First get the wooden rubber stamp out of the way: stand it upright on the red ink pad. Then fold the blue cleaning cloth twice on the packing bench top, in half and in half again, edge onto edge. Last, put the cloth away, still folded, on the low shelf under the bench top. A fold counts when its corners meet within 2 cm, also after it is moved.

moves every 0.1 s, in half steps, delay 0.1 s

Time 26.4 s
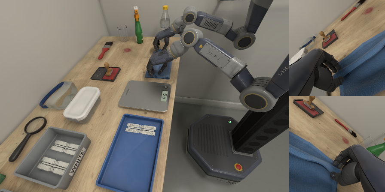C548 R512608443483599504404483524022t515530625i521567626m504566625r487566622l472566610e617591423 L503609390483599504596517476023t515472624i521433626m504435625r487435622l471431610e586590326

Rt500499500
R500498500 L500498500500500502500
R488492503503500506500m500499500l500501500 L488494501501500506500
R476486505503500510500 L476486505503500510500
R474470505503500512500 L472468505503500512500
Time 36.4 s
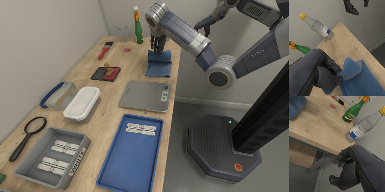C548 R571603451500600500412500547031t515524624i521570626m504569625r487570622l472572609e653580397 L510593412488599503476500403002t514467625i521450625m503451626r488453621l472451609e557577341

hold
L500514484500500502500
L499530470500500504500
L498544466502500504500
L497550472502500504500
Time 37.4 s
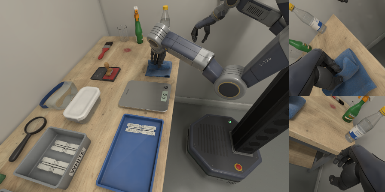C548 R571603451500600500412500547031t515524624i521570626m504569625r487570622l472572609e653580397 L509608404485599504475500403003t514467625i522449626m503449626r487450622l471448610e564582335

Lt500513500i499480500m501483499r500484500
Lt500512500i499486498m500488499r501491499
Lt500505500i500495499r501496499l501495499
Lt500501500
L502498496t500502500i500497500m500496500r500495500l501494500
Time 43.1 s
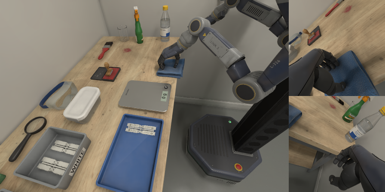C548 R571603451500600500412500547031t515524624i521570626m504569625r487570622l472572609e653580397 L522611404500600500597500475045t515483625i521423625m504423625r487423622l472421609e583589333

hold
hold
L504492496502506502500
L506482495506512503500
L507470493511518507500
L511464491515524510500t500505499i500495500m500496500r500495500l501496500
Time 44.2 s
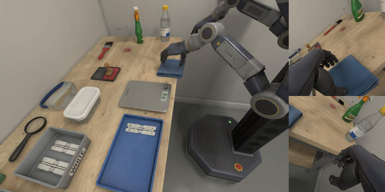C548 R571603451500600500412500547031t515524624i521570626m504569625r487570622l472572609e653580397 L526603401487597521586521453072t515497624i521410625m504410625r487409622l473409608e594591318

L535500474520520518500
L535500474522520516500
L533500474522518516500l499499500e550474426
L533500474522518518500
L534502476522520518500
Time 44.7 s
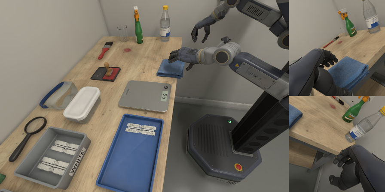C548 R572603451500600500412500547031t515524624i521570626m504569625r487570622l472572609e653580397 L535603395478588542571544445074t515498625i521409625m504409625r487408622l473409608e611587298

L530506477522520518500
L526510479522518518500
L518524484522512520500
L513540489522508520500
L506548497518504516500
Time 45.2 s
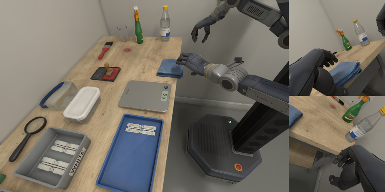C548 R572603451500600500412500547031t515524624i521570626m504569625r487570622l472572609e653580397 L543605390472572563552567446074t515498625i521409625m504409625r487408622l472407608e608578277

L500544504513502513500
L500526504
L502508502502500502500
hold
hold
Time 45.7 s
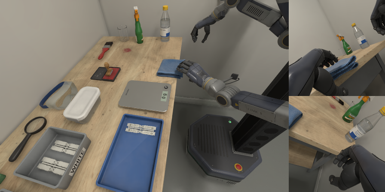C548 R571603451500600500412500547031t515524624i521570626m504569625r487570622l472572609e653580397 L543614390468563571544576453074t515498625i521409625m504409625r487408622l472407608e603578276

hold
hold
L500498502
hold
hold
L502500500
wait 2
L498504518
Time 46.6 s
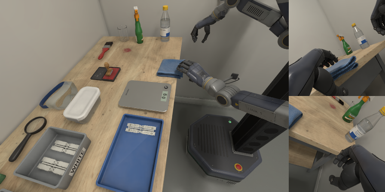C548 R572603451500600500412500547031t515524624i521570626m504569625r487570622l472572609e653580397 L543614390467563571544576453074t515498625i521409625m504409625r487408622l472407608e603578276

L494508535
L484508536
L473504529
L468502520
L469500511
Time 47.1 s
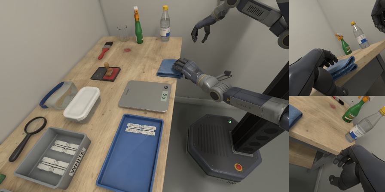C548 R572603451500600500412500547031t515524624i521570626m504569625r487570622l472572609e653580397 L538615398467563571544576453074t515498625i521409625m504409625r487408622l472407608e601582283

L480498504
hold
hold
Lt500496500i500505500m500504500r500504500l500503501
Li500506500m500505500l501504501
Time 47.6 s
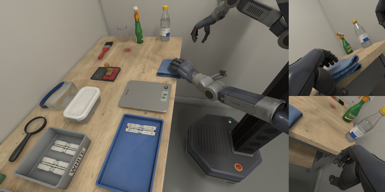C548 R572603451500600500412500547031t515524624i521570626m504569625r487570622l472572609e653580397 L534615399467563571544576453074t515497625i521409625m504409625r487408622l472407608e598584285

Lt500496500i500506500m500505500r500504500l501506501
Lt500496500i500506500m500505500r500504500l500506500
Lt500496500i500506500m500505500r500505500l500505500
Lt500496500i500505500m500505500r500505500l500505500
Lt500496500i500505500m500505500r500505500l500505500
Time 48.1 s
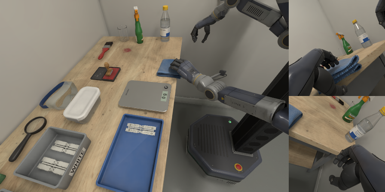C548 R571603451500600500412500547031t515524624i521570626m504569625r487570622l472572609e653580397 L534615399467563571544576453058t515491625i521419625m504417625r487416622l473417609e598584285

Lt500496500i500505500m500505500r500505500l500505500
Lt500496500i500505500m500505500r500505500l500505500
Lt500496500i500504500m500505500r500505500l500505500
Lt500496500i500504500m500505500r500505500l500505500
Lt500495500i500504500m500505500r500505500l500505500
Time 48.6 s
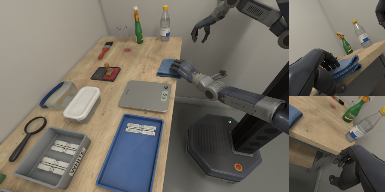C548 R571603451500600500412500547031t515524624i521570626m504569625r487570622l472572609e653580397 L534615399467563571544576453045t515485625i521426625m504425625r488423622l473425609e598584285

Lt500495500i500504500m500505500r500506500l500505500
Lt500495500i500504500m500505500r500506500l500505500
Lt500495500i500504500m500505500r500506500l500505500
Lt499495500i500504500m500505500r500506500l500505500
Lt499495500i500504500m500505500r500506499l500505500
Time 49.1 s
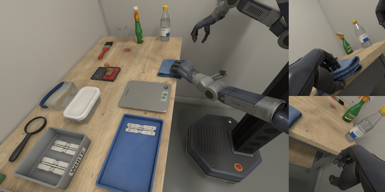C548 R571603451500600500412500547031t515524624i521570626m504569625r487570622l472572609e653580397 L534615399467563571544576453033t516479625i521431625m504431625r487431622l472432609e598584285

Lt500495500i500504500m500506500r500507499l500505500
Lt500494500i500505500m500506500r500507499l500505500
Lt500494500i500505500m500506499l500505500
Lt500494500i500505500m500507499r500506500l500505500
Lt500494500i500506500m500507499r500506500l500505500
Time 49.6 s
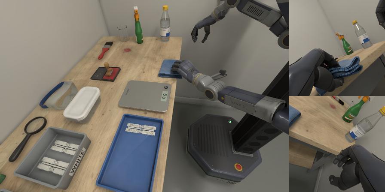C548 R572603451500600500412500547031t515524624i521570626m504569625r487570622l472572609e653580397 L534615399467562571544577453019t515471625i521437626m504437626r487437622l472439609e598584285

Lt500494500i500506500m500507499r500507499l500506500
Lt500494500i500507500m500502499r501508499l500506500
Lt500493499i500508499r501506499l501506500
Lt500492499i500510499r501502499l501506499
Lt500493498i500507498m500504499r500504498l501502499
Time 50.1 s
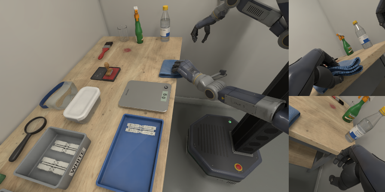C548 R572603451500600500412500547031t515524624i521570626m504569625r487570622l472572609e653580397 L534614399467562571543577453010t515466626i521442627m504439626r487442623l472447610e598584285

Lt501484495i499511496m501506498l500501499
Lt502476491i499516494m501509497l500502499
Lt502474489i499518493m501509496r501505498l500502499
Lt502475490
hold
Lm500508497
Ll500501500
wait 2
L502486498
L506462497
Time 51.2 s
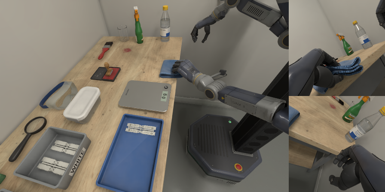C548 R572603451500600500412500547031t515524624i521570626m504569625r487570622l472572609e653580397 L534614399467562571543577453006t517463625i523443627m504441626r487442622l472448609e598584285

L522440500500502498500
L542428500498506496500
L568444501497510494500
L585472501497512492500
L577516504495510494500
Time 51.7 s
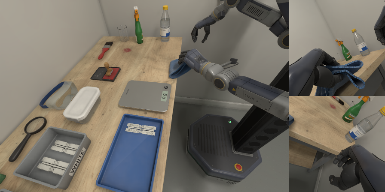C548 R571603451500600500412500547031t515524624i521570626m504569625r487570622l472572609e653580397 L544600399472564571544574450006t517463625i523443627m504442626r488446621l473449609e603581280

L561556504498508496500
L536584502
L516596502
L506598503
L506596501
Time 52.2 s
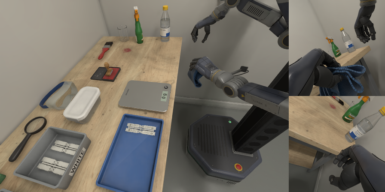C548 R572603451500600500412500547031t515524624i521570626m504569625r487570622l472572609e653580397 L557616399478567571543572446006t517463625i523443627m504443626r488446621l473449609e606580280

L506578501
L504556502
L502528500
hold
L502500500498500500500
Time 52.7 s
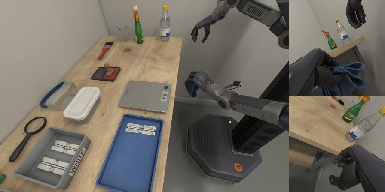C548 R572603451500600500412500547031t515524624i521570626m504569625r487570622l472572609e653580397 L558634400478566571543572446006t517463625i523443627m504443626r488446621l473449609e603584286

hold
hold
L500498500
hold
hold
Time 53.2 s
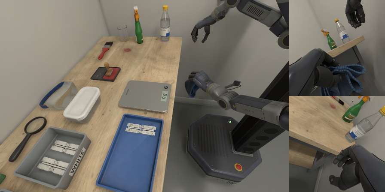C548 R572603451500600500412500547031t515524624i521570626m504569625r487570622l472572609e653580397 L558634400478567571543572446006t517463625i523443627m504443626r488446621l473449609e603583286

hold
hold
hold
hold
hold
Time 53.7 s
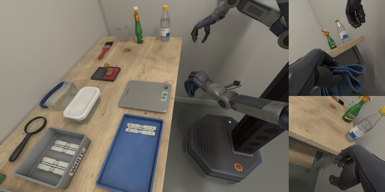C548 R572603451500600500412500547031t515524624i521570626m504569625r487570622l472572609e653580397 L558634400478567571543572446006t517463625i523443627m504443626r488446621l473449609e603583286

hold
hold
hold
hold
hold
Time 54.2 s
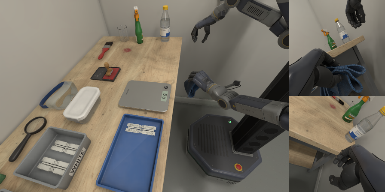C548 R572603451500600500412500547031t515524624i521570626m504569625r487570622l472572609e653580397 L558634400478567571543572446006t517463625i523443627m504443626r488446621l473449609e603583286

hold
hold
hold
hold
hold
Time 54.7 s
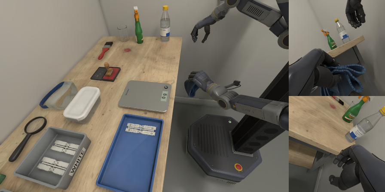C548 R572603451500600500412500547031t515524624i521570626m504569625r487570622l472572609e653580397 L558634400478567571543572446006t517463625i523443627m504443626r488446621l473449609e603583286

hold
hold
R500504500e498508502 L502506500e494506497
R500512500e498514502 L502512500e494512497
R502518500e500520500 L500518500e498520498
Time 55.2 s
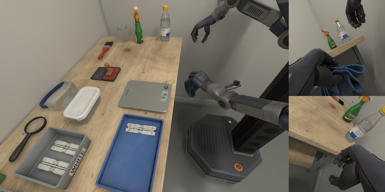C548 R571603451500600500412500547031t515524624i521570626m504569625r487570622l472572609e653580397 L558635400478567571543572446006t517463625i523443627m504443626r488446621l473449609e603584285

R502524500e500526500 L500522498e500524500
R502530500e500532500 L502530500e500532500
R500536500e498538500 L500536500e500538500
R500540500e500540500 L500542500e500540502
R502546500e504538500 L500546500e500542502
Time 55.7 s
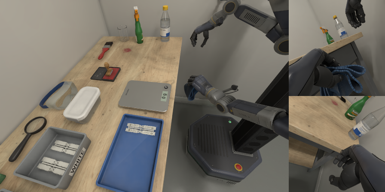C548 R572611451500600500412500547031t515524624i521570626m504569625r487570622l472572609e653588397 L558643400478567571543572446006t517463625i523443627m504443626r488446621l473449609e603592285

R502552498e506538497 L502550500e498544504
R502548498e502540498 L502546500e498544502
R502540500e500542500 L502540500e500542500
R500540500e500542500 L500540498e500542500
R500540500e500542500 L500542498e500540500
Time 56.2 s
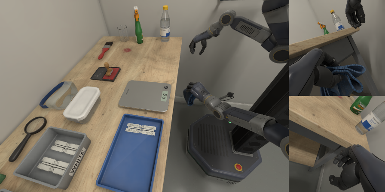C548 R572623451500600500412500547031t515524624i521570626m504569625r487570622l472572609e654599397 L559655400478567571543572446006t517463625i523443627m504443626r488446621l473449609e602604286

R502540500e500540500 L500542500e500540500
R502540500e500540500 L502540500e500540500
R500540500e498542500 L502538500e500540498
R500540500e498542500 L500540500e500540500
R502538500e500540502 L500538500e500540500
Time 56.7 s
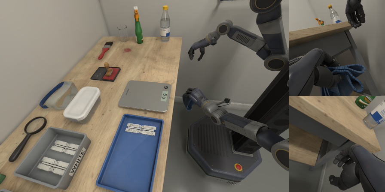C548 R571636451500600500412500547031t515524624i521570626m504569625r487570622l472572609e653610397 L559667400478567571543572446006t517463625i523443627m504443626r488446621l473449609e602615286

R502538500e500540502 L500536500e500540498
R502540500e500540500 L502540500e500540500
R500540500e500540500 L502542500e500540500
R500538498e498540500 L500538500e500540500
R500538498e498542500 L500538500e500540498
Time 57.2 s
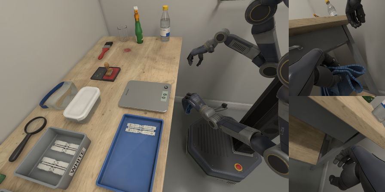C548 R572646451500600500412500547031t515524624i521570626m504569625r487570622l472572609e654622397 L559677400478567571543572445006t517463625i523443627m504443626r488446621l473449609e602626286

R502542500e500542500 L500542498e500542500
R502540500e500542500 L502540498e500542500
R502542500e500542500 L502542500e500542500
R500540500e498542502 L502540500e500542500
R500542500e500542500 L500542500e500542502
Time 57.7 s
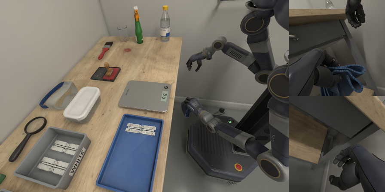C548 R572658451500600500412500547031t515524624i521570626m504569625r487570622l472572609e654633397 L559690400478567571543572446006t517463625i523443627m504443626r488446621l473449609e602638286

R500540500e500540500 L500540500e500540500
R502538500e500540500 L500538500e500540500
R502540500e500540500 L500540500e500540500
R500542500e500540500 L500542500e500542500
R500540500e498542500 L502538500e500540500
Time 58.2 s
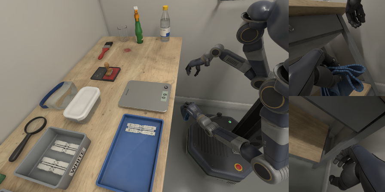C548 R572670451500600500412500547031t515524624i521570626m504569625r487570622l472572609e653645397 L558701400478567571543572446006t517463625i523443627m504443626r488446621l473449609e602649286

R500538500e498542500 L502538500e500540498
R502538500e500542500 L500540500e500540500
R502542500e502540500 L500542500e500542500
R502544500e502540500 L500542500e500542500
R500542500e500542500 L500540500e500542500
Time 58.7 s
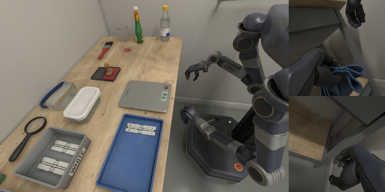C548 R572681451500600500412500547031t515524624i521570626m504569625r487570622l472572609e653656397 L558713400478567571543572446006t517463625i523443627m504443626r488446621l473449609e602661286

R500538500e498542500 L500540500e500540500
R500536500e498542500 L502538498e500540498
R500540500e500540500 L502538500e500540498
R502540498e500540500 L502540500e500540500
R502538498e500542500 L500538500e500540500
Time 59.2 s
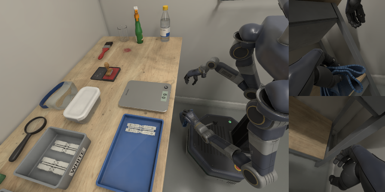C548 R571693451500600500412500547031t515524624i521570626m504569625r487570622l472572609e653668397 L559724400478567571543572446006t517463625i523443627m504443626r488446621l473449609e602672286

R500534500e496544502 L500534500e502540498
R500530500e494546505 L500528500e502538496
R502524500e496534502 L500522500e502530498
R502516500e498520502 L500516500e500518500
R500508500e500508500 L502510500
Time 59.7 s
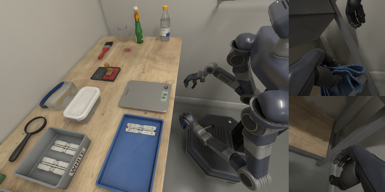C548 R572702451500600500412500547031t515524624i521570626m504569625r487570622l472572609e653679397 L558733400478567571543572446006t517463625i523443627m504443626r488446621l473449609e603682285

R500504500
hold
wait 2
R500502500 L500502500
R500512500e500512502 L500512500e500512500
R500530500e500530502 L500530500e500530500
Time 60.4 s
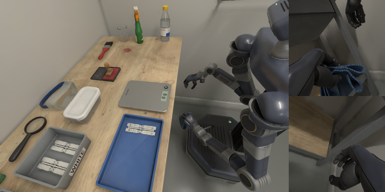C548 R572703451500600500412500547031t515524624i521570626m504569625r487570622l472572609e653680397 L559734400478567571543572446006t517463625i523443627m504443626r488446621l473449609e603684285

R502542500e500540500 L500542500e500542500
R500544500e500542498 L500542500e500542500
R500536500e498542500 L500536500e500540498
R500522500e498530502 L500524500e500528498
hold
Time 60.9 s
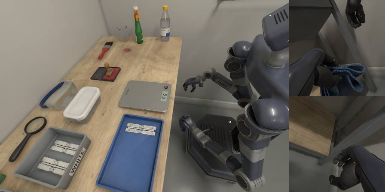C548 R572713451500600500412500547031t515524624i521570626m504569625r487570622l472572609e653690397 L558744400478567571543572446006t517463625i523443627m504443626r488446621l473449609e603694285

hold
hold
hold
hold
hold
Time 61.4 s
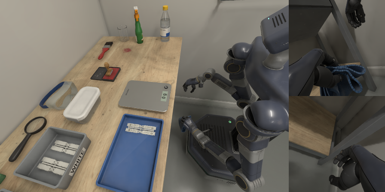C548 R571714451500600500412500547031t515524624i521570626m504569625r487570622l472572609e653691398 L558746400478567571543572446006t517463625i523443627m504443626r488446621l473449609e603695285

hold
hold
Le519500508
Le534502513
Le534502515
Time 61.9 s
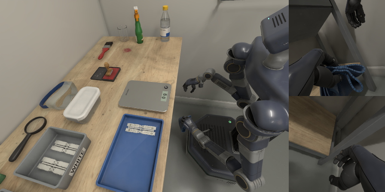C548 R571714451500600500412500547031t515524624i521570626m504569625r487570622l472572609e653691398 L559746400478567571543572446006t517463625i523443627m504443626r488446621l473449609e604695286

R502500500 Le530500515
Le528500515
Le528500517
Le528500517
Le528498519
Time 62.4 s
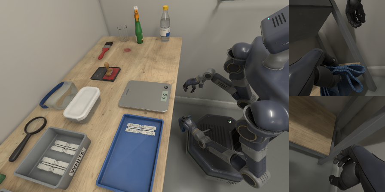C548 R572714451500600500412500547031t515524624i521570626m504569625r487570622l472572609e653691397 L558746400478567571543572446006t517463625i523443627m504443626r488446621l473449609e613695290

Le528498521
Le528498521
Le529498523
Le527498525
L494496497e522498522
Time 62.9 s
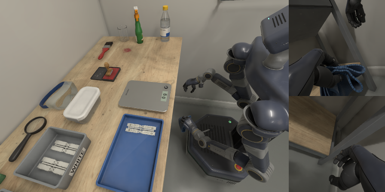C548 R572714451500600500412500547031t515524624i521570626m504569625r487570622l472572609e653691397 L559746400478567571543572445006t517463625i523443627m504443626r488446621l473449609e621695296

L473488489500496500500e509498509
L450478479500492502500
L429470471498488502500
L414468467498486502500
L406474466498486502500
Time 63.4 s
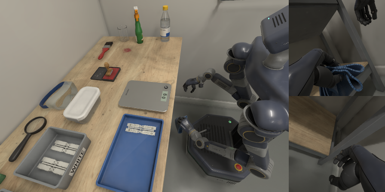C548 R572714451500600500412500547031t515524624i521570626m504569625r487570622l472572609e653691397 L550742397475567570545572447006t517463625i523443627m504443626r488446621l473449609e622695299

L404484464498486502500
L403492462498484502500
L402496464496484502500
L402498464496486502500
L404502464496486502500
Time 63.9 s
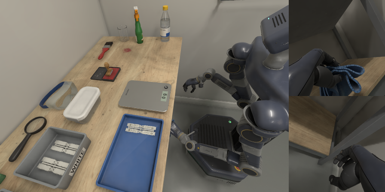C548 R572714451500600500412500547031t515524624i521570626m504569625r487570622l472572609e653691397 L521737386463568563552572453006t516463625i523443627m504443626r488446621l473449609e614699303

L404502464498484502500
L402502464498484504500
L402502464496486504500
L404502464496486502500
L404504464496484502500
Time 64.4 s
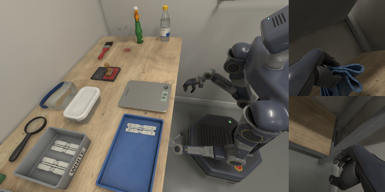C548 R572714451500600500412500547031t515524624i521570626m504569625r487570622l472572609e653691397 L493738376453568556556572459006t516463625i523443627m504442626r488446621l473449609e600702316

L416514469496484502500
L441534478
L472550487498496500500
L505554493
L530554497
